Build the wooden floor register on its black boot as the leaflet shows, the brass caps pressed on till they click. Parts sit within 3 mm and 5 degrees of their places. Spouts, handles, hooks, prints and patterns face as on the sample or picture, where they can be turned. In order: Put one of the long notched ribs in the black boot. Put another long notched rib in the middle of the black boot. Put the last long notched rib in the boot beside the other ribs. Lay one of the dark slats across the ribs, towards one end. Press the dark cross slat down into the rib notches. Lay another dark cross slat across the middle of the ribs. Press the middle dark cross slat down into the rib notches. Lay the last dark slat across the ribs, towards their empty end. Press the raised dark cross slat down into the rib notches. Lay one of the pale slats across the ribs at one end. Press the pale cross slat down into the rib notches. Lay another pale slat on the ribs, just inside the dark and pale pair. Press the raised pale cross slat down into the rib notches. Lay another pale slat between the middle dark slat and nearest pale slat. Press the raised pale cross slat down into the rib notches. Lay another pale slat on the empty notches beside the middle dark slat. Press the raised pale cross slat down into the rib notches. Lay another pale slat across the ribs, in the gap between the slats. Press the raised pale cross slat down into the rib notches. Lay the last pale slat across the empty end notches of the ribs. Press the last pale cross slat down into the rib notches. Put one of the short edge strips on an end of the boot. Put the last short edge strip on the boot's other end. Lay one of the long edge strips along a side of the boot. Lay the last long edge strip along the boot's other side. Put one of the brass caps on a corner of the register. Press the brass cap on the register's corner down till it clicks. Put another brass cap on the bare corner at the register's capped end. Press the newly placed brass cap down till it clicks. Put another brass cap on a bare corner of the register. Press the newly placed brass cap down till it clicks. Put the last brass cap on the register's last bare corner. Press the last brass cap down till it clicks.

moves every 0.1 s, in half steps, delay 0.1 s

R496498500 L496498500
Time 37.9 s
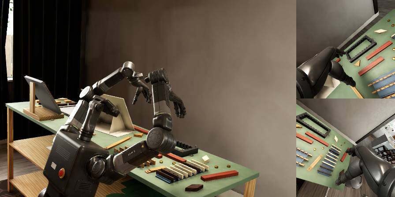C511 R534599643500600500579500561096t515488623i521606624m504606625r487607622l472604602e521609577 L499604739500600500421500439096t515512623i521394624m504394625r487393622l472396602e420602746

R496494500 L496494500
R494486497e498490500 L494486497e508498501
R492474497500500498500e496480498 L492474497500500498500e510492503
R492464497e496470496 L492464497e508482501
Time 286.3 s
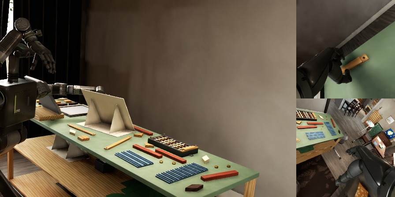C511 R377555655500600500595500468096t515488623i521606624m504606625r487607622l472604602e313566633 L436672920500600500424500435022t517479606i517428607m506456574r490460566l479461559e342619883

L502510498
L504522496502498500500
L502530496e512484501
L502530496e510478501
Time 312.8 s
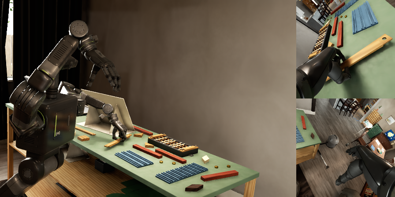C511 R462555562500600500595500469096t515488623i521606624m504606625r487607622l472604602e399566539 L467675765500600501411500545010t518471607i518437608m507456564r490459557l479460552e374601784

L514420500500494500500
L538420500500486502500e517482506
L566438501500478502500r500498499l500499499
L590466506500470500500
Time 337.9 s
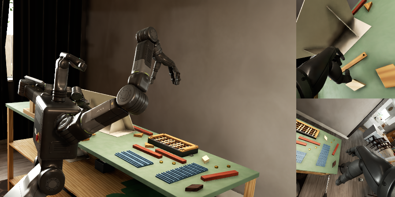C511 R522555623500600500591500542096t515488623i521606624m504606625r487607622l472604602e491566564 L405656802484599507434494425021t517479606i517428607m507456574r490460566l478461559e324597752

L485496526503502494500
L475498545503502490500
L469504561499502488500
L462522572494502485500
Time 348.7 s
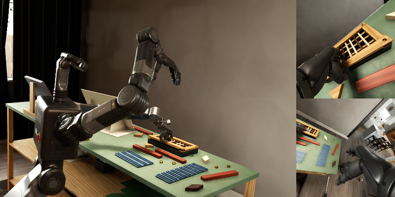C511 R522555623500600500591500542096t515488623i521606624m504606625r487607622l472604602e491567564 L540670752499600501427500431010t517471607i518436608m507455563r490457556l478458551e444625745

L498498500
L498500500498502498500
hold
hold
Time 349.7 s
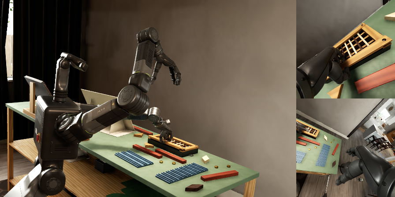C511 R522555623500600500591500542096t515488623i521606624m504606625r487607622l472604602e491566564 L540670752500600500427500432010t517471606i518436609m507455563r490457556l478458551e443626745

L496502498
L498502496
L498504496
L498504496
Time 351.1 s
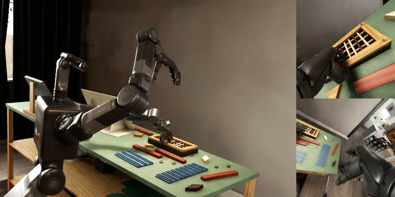C511 R522555623500600500591500542096t515488623i521606624m504606625r487607622l472604602e491567564 L541672752501600500427501432011t517471607i518436609m507455563r490457556l478458551e443627745

Lt500503500i500498500
Lt500503500i500497500
Lt500504500i500495499m500501504r500502504l501502502
Li499496499m500502507r500501503l500501503
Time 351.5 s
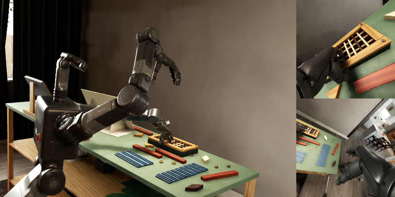C511 R522555623500600500591500542096t515488623i521606624m504606625r487607622l472604602e491566564 L541672752501600500427501432015t517474607i518433609m507455563r490457556l478458551e443627745

Li499498499m500502508r500502507l501502506
Lm500500506r500500504l500500504
Lm500499504r500500504l500501502
L496498500m500499503r500500502l500500502
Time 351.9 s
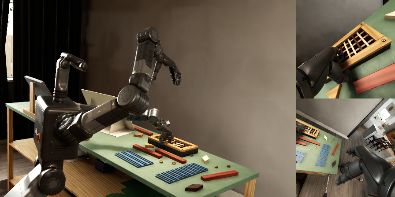C511 R522555623500600500591500542096t515488623i521606624m504606625r487607622l472604602e491566564 L541672752501600500427501432019t517477607i517430608m507457572r490459562l478460556e443626745

Lr500500502
Lt500499500
Lr500501501l501500501
L498490500r500501501
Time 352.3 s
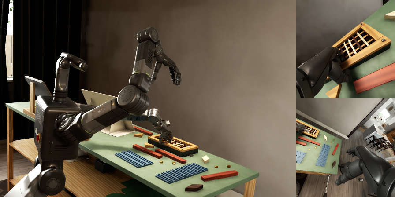C511 R522555623500600500591500542096t515488623i521606624m504606625r487607622l472604602e491566564 L540672752501600500427501432018t517476607i517430608m507456574r490459565l478460558e443627745

L498476500l500500501
L498460500r500501501l500501501e504476502
L498450502e504470502
L495444489500502500500r500500501e502472504
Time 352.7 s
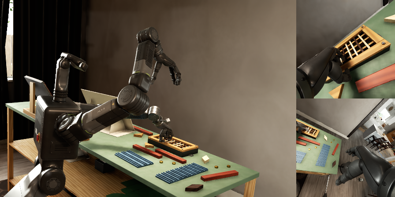C511 R522555623500600500591500542096t515488623i521606624m504606625r487607622l472604602e491566564 L541665752501600500427501432018t517476607i517430608m507456574r490460566l478461559e443623746

L492444467500508500500
L489456440500516500500
L485476416500524500500
L483494399500528500500
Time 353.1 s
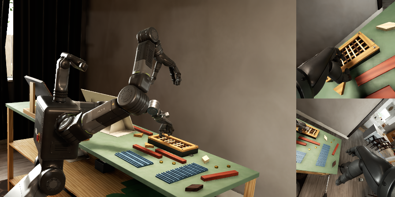C511 R522555623500600500591500542096t515488623i521606624m504606625r487607622l472604602e491566564 L539657741501600500420501440018t517476607i517430608m507456574r490460566l478461559e442620747

L482500395500530500500
L482498393500530500500e505506493
L482498393500530500500e507502489
L482498395500530500500e512504485
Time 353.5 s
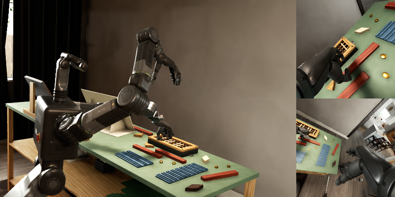C511 R522555623500600500591500542096t515488623i521606624m504606625r487607622l472604602e491566564 L536657719502600501410502457018t517476607i517430608m507456574r490460566l478461559e443622746

L482498395500530498500e514506481
L483512405500528498500
L486530424500522500500
L490550451500514500500
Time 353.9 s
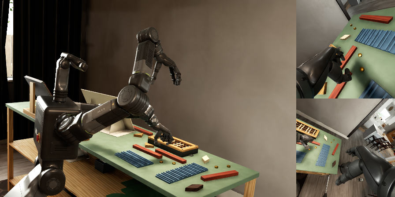C511 R522555623500600500591500542096t515488623i521606624m504606625r487607622l472604602e491566564 L533660700502600501403502475018t517476607i517430608m507456574r490460566l478461559e446625742

L493558475500506500500
L495554493
L498536502
L498520502
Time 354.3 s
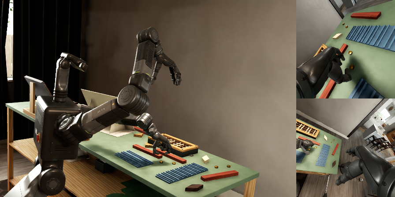C511 R522555623500600500591500542096t515488623i521606624m504606625r487607622l472604602e491566564 L532670696502600501402502478018t517476607i517430608m507456574r490460566l478461559e445630741

L498508502
L498504502
L498500502
hold
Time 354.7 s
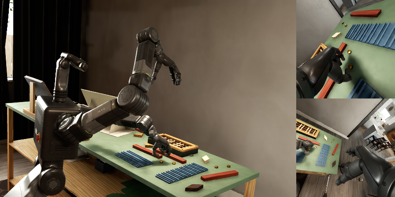C511 R522555623500600500591500542096t515488623i521606624m504606625r487607622l472604602e491566564 L532672696502600501402502478018t517476607i517430608m507456574r490460566l478461559e445631741

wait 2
L498512502500502500500
L498524502
L498534502
L498530502
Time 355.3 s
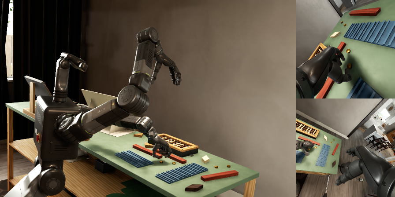C511 R522555623500600500591500542096t515488623i521606624m504606625r487607622l472604602e491566564 L532676696502600501402502479018t517476607i517430608m507456574r490460566l478461559e444634740

L496530502e496510500
L498522502498500498500
L498510502
hold
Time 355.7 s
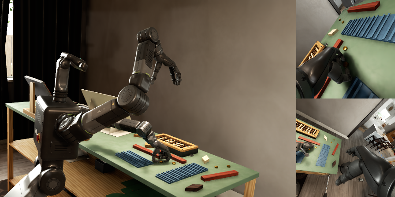C511 R522555623500600500591500542096t515488623i521606624m504606625r487607622l472604602e491566564 L532681697502600501402502479018t517476607i517430608m507456574r490460566l478461559e444635740

L498500500
Lt500501500
Lt500498500i500503500
Lt501496500i501505500
hold
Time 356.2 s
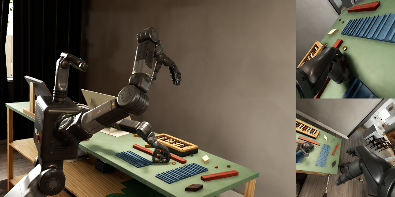C511 R522555623500600500591500542096t515488623i521606624m504606625r487607622l472604602e491566564 L532681697503600500402503479015t517475606i517432608m507456574r490460566l478461559e444635740

Li500505500
Lt500498500i500505500
Lt500498500i501505500
Lt500497500i501505500
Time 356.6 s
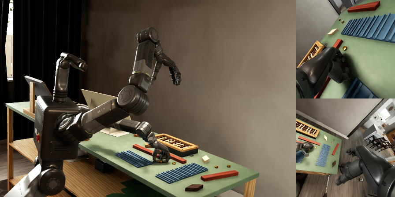C511 R522555623500600500591500542096t515488623i521606624m504606625r487607622l472604602e491567564 L532681696503600500402503479009t518471606i518438608m507456574r490460566l478461559e444636740

Li500501500
Lt500497499i500503498m500500499r500500499
Lt501493497i501507496m500500497r500500497l501499498
L498500502t501490495i502511494
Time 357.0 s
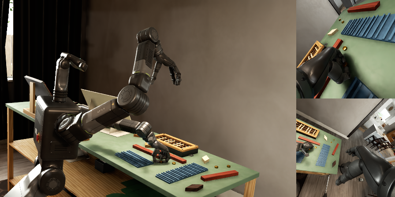C511 R522555623500600500591500542096t515488623i521606624m504606625r487607622l472604602e491566564 L532682696503600500402503479007t518469606i518439607m507456573r490460565l479461559e444636740

Lt501491496m500500497r500500497l501499497
Lt500493498i501509497m500500497r500500497
Lt500493497m500500497r500500497l500500498
Lt500492496i502511495m500500497r500500497l500500498
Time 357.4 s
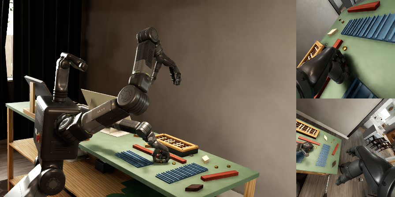C511 R522555623500600500591500542096t515488623i521606624m504606625r487607622l472604602e491566564 L532681696503600500402503479006t518469606i518439608m507456569r490460562l479460556e443636740

L498498502t501490495i503512494m500500497r500500497l500500498
L498488502m500500497l500499498
L498474502m500500497r500499497l500499498
L498460500t500492496i500511494m500500497l500499498
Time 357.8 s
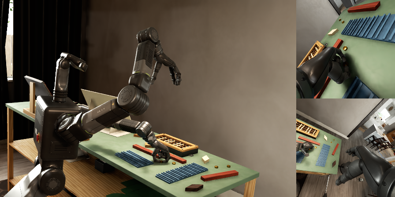C511 R522555623500600500591500542096t515488623i521606624m504606625r487607622l472604602e491567564 L532680697503600500402503479006t518468606i521439608m507456565r490460559l478459553e444635740

L498450500t500496498i499507496l500499498
L498434500t500497498i499506497m500499498r500499498
L497420506l500499499
L493416529r499499499e498454520
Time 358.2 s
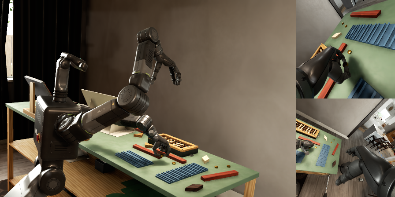C511 R522555623500600500591500542096t515488623i521606624m504606625r487607622l472604602e491566564 L532667697503600500402503479006t518468606i518439608m507455563r490458556l478458551e445629741

L487428559r499498499e482458536
L482454589e464474550
L478482606
L477496616
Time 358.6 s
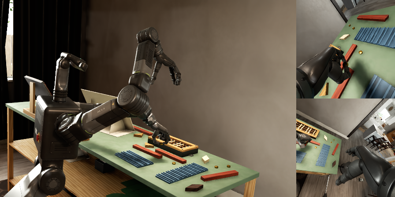C511 R522555623500600500591500542096t515488623i521606624m504606625r487607622l472604602e491566564 L529658713503600500402503479007t518468606i518439608m507455563r490457555l478458551e438624751

L477498614
L477498612
L477498614
L477498614e454494535
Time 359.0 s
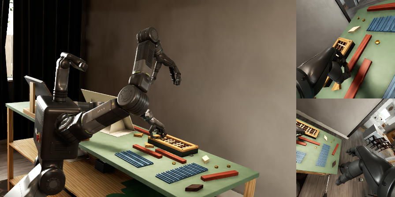C511 R522555623500600500591500542096t515488623i521606624m504606625r487607622l472604602e491566564 L525658736503600500402503479007t518468606i518439608m507455563r490457555l478458551e427624760

L475498614e456490531
L477498612502498500500e461490526
L477498612
L477498610i501507496
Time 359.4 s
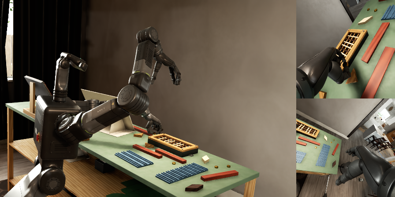C511 R522555623500600500591500542096t515488623i521606624m504606625r487607622l472604602e491567564 L521658759503600501402503478007t518468606i518439608m507455563r490457555l478458551e419623766

L478502604
L482520585t499495498i501509496
L487536557t500494497i502510495
L493538529t500493497i502511495
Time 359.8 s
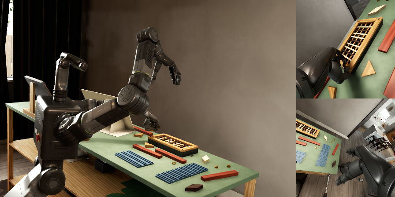C511 R522555623500600500591500542096t515488623i521606624m504606625r487607622l472604602e491566564 L518660776502600501402503478007t518468606i518439608m507455563r490457555l478458551e415623767

L497526510t500496498i502507497
L498514500t499497498i501507497
L498508500
hold
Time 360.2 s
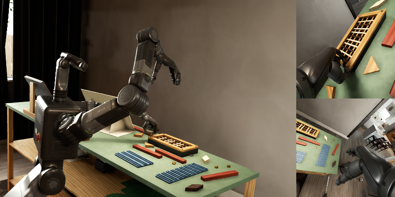C511 R522555623500600500591500542096t515488623i521606624m504606625r487607622l472604602e491566564 L517666778503600501402503478007t518468606i518439608m507455563r490457555l478458551e414626767

hold
L500498498
hold
hold
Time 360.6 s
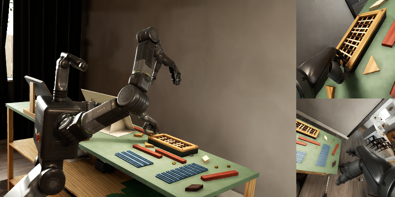C511 R522555623500600500591500542096t515488623i521606624m504606625r487607622l472604602e491566564 L517666778503600501402503478007t518468606i518439608m507455563r490457555l478458551e414626767

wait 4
L498496498
hold
hold
hold
L498502498
L496508498
L496510498
L498506498
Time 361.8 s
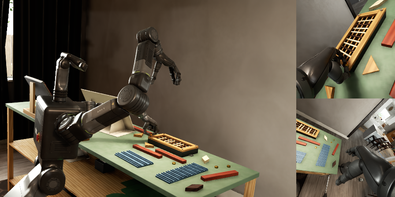C511 R522555623500600500591500542096t515488623i521606624m504606625r487607622l472604602e491566564 L517668778503600501402503478007t518468606i518439608m507455563r490457555l478458551e414627767

L498504498
L498504498
L498504500
hold
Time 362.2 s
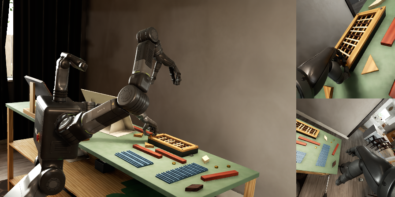C511 R522555623500600500591500542096t515488623i521606624m504606625r487607622l472604602e491566564 L517669778503600501402503478007t518468606i518439608m507455563r490457555l478458551e414627767

L498502500
hold
hold
L498498498
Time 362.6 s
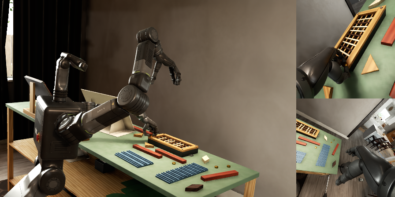C511 R522555623500600500591500542096t515488623i521606624m504606625r487607622l472604602e491566564 L517670778502600501402503478006t517468606i518439608m507455563r490457555l478458551e414627767

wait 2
Lt500499499i501504498
Lt501500500i500501500
Lt500501500i500499500
Lt500502500i500498500
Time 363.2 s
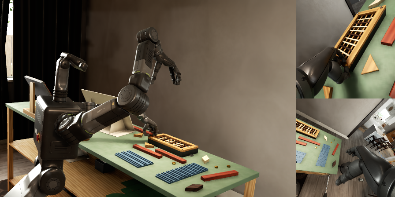C511 R522555623500600500591500542096t515488623i521606624m504606625r487607622l472604602e491566564 L517670778503600501402503478007t518469606i518438609m507455563r490457555l478458551e414627767

Lt500503501i500498500
Lt500504501i500498500
Lt499504500i499495499m500501504r500502504l501502502
Lt500502499i500496499m500501506r500501503l500501502
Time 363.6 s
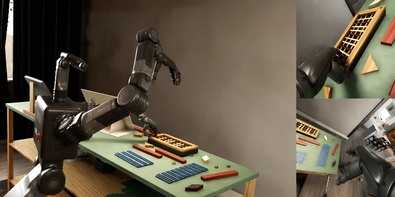C511 R522555623500600500591500542096t515488623i521606624m504606625r487607622l472604602e491566564 L517670778502600501402503478012t517472607i518435609m507455563r490457555l478458551e414628767

Li500498499r500502507l500501504
Lm500500506r500501504l500501503
Lm499500506l501503504
Lr500500502l501502503
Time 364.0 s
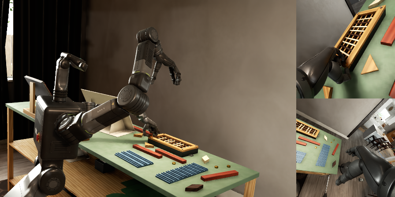C511 R522555623500600500591500542096t515488623i521606624m504606625r487607622l472604602e491566564 L517670778503600501402503478015t517474606i518432608m507456570r490459562l478460555e414628767

L498490500r500500502l501501504
L498474500m500500501r500500502
L504470500500500496500r500500502
L510480501501500492500r500500502
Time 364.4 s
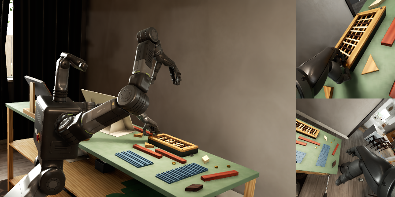C511 R522555623500600500591500542096t515488623i521606624m504606625r487607622l472604602e491566564 L517667778503600501402503478014t517474606i518432608m506456574r490459564l479462559e414626767

L514492502501500488500
L516496504503500488500
L514498504503500488500
L514502502501500488500e498502500
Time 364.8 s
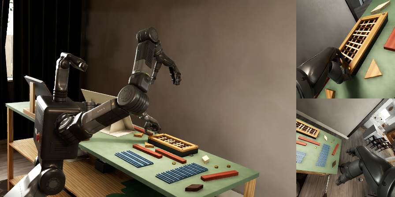C511 R522555623500600500591500542096t515488623i521606624m504606625r487607622l472604602e491566564 L521665779510599502403511478014t517474606i518432608m506456574r490459566l479461560e414627767

L508508501501500492500
L504514500
L500522500500500498500
L498528500
